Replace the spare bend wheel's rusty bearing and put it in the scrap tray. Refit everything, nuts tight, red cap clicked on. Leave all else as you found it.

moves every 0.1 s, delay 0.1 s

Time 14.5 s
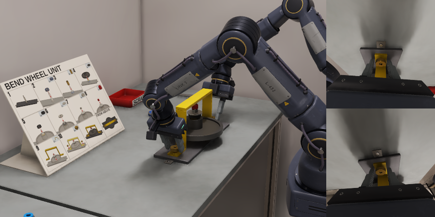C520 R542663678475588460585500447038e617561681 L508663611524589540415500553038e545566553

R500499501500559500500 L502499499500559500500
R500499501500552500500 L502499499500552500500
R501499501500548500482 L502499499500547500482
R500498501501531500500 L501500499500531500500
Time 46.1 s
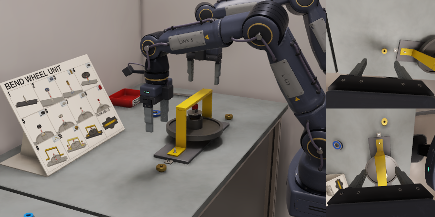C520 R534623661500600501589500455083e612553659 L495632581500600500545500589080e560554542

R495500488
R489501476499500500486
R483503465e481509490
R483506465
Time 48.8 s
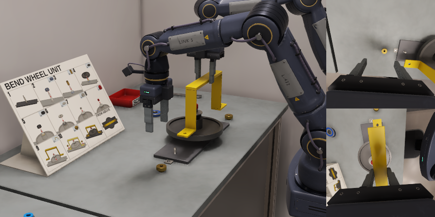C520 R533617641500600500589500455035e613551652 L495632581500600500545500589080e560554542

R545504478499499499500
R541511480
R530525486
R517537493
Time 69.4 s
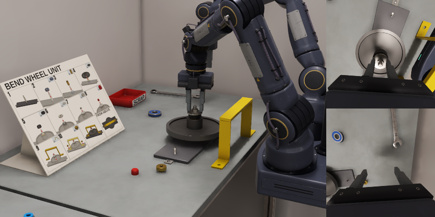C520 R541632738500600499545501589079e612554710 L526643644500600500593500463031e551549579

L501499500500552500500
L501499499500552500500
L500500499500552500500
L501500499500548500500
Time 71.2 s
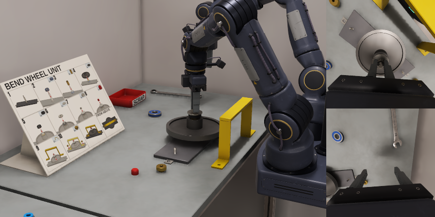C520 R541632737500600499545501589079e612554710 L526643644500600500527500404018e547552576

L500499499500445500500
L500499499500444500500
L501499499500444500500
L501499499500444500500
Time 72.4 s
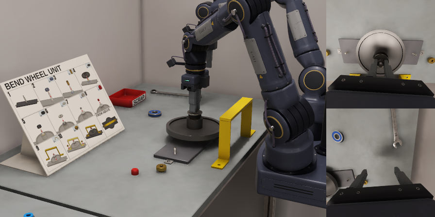C520 R541632738500600499545501589079e612554710 L525643645499600500551501586018e556547583

L502499499500444500500
L502499500500444500500
L502499500500446500500
L502499500500445500500
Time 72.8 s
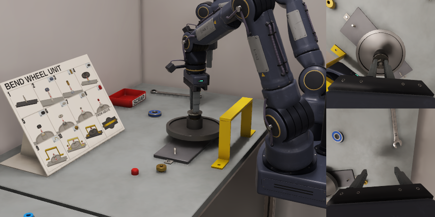C520 R541632737500600499545501589079e612554710 L525642644500600499474500597018e560546585

L502499500500445500500
L502499500500445500500
L502499500500445500500
L501499500500445500500
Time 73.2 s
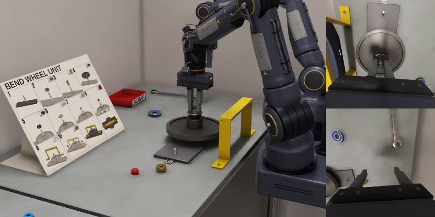C520 R541632737500600499545501589079e612554710 L525642644500600499408500538018e563545588

L501499500500449500513
L501499501500466500500
hold
hold
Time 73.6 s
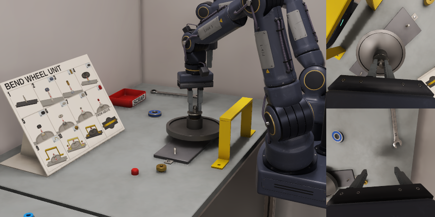C520 R541632737500600499545501589079e612554710 L525642644501600499402500480018e566544591

hold
L501500499
hold
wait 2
L501500499500522500500
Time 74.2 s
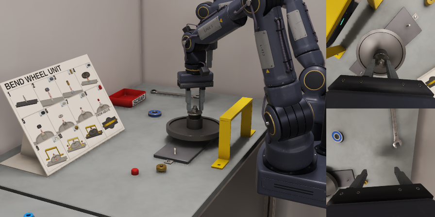C520 R541632738500600499545501589079e612554710 L526642645501600500402500481031e566544591

L501500499500544500500
L500499499501554500500
L500499499501555500500
L501499499500555500500
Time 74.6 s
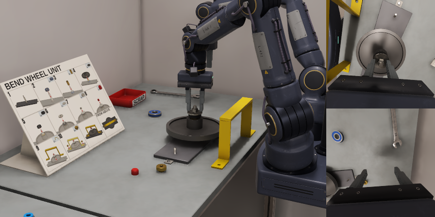C520 R541632738500600499545501589079e612554710 L526642645500600500405501531031e564545589

L501500499500555500500
L501499499500555500500
L501499498500555500500
L501499499500555500500
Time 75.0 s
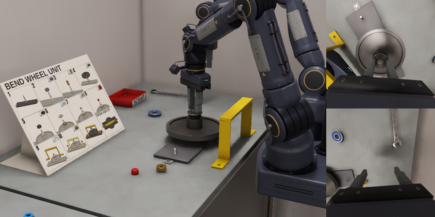C520 R541632738500600499545501589079e612554710 L525642645500600500457500590031e560546586

L501500499500554500500
L500500499500554500500
L500499499500554500500
L500499500500555500500
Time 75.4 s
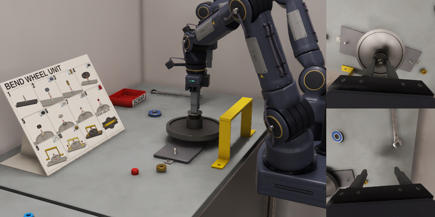C520 R541632738500600499545501589079e612554710 L526642644500600499525501597031e557547583

L501499500500556500500
L501500499500556500500
L501500499500555500500
L501499499500555500500
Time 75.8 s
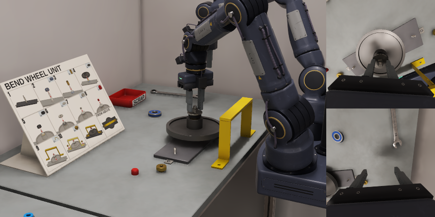C520 R541632738500600499545501589079e612554710 L526642645500600500592501540031e554548581

L501499499500556500500
L500499499500555500500
L500500499500556500500
L501500499501555500500
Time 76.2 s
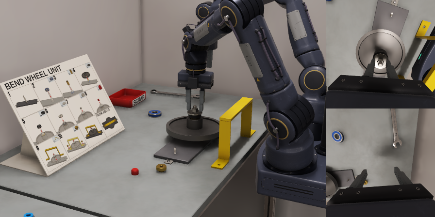C520 R541632738500600499545501589079e612554710 L526642644500600500592500461031e551549578

L501500499500555500500
L501499499500554500500
L501499500500554500500
L501500500501556500500
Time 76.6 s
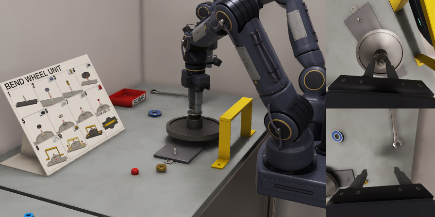C520 R541632738500600499545501589079e612554710 L526642644500600500536500407031e547551576

L500500499501552500500
L501499499500532500500
hold
L501499499500502500500
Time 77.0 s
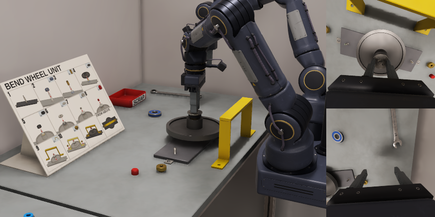C520 R541632737500600499545501589079e612554710 L526642644501600500469501405031e544553575

L501500499500500500478
hold
hold
hold
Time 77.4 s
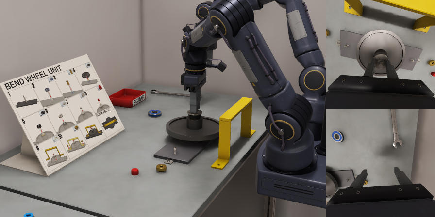C520 R541632738500600499545501589079e612554710 L526642644501600500468500405031e544553575

hold
hold
hold
hold
L501499500500478500500
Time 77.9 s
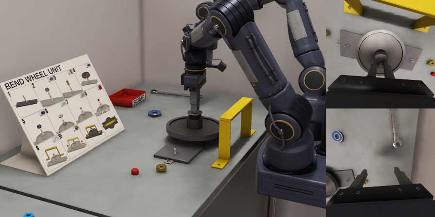C520 R541632737500600499545501589079e612554710 L526642644500600500468500405018e544553575

L501499500500455500500
L501499500500445500500
L500499500500446500500
L500499499500445500500
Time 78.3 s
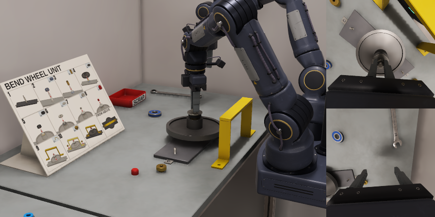C520 R541632737500600499545501589079e612554710 L526642644500600500518500402018e547552576

L501499499500444500500
L501499499500444500500
L501499499500445500500
L501499499500445500500
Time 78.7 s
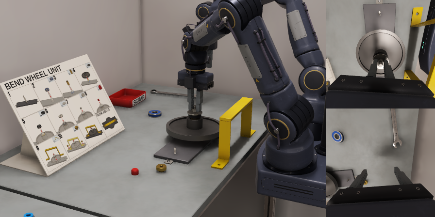C520 R541632738500600499545501589079e612554710 L526642645500600501583500445018e550550578

L501499499500445500500
L501499499499444500500
L501499499499445500500
L502499499500444500500
